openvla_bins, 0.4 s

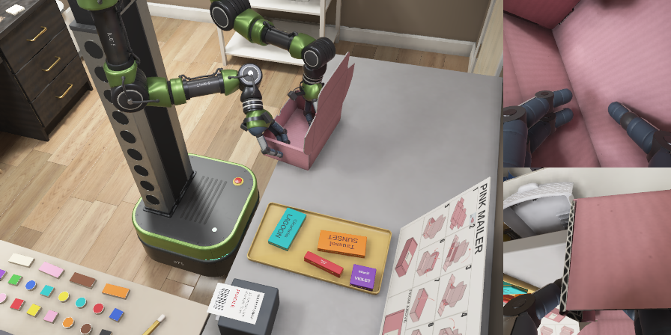R 88 -48 1446, 59 75 30, 52 -64 57, 4, tips 0 -11 143, 12 11 145, -12 10 144. L 204 -125 1505, 17 96 23, -36 -16 92, 38, tips 0 32 147, 12 -24 147, -12 -22 146. Base. Camera 1096, -9 -66 -75

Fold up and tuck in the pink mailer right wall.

129 128 128 128 128 128 0 128 124 130 128 131 130 128 130 129 116 114 105 112 167 147 47 128 97 125 128 134 126 128 134 126 128 128 128
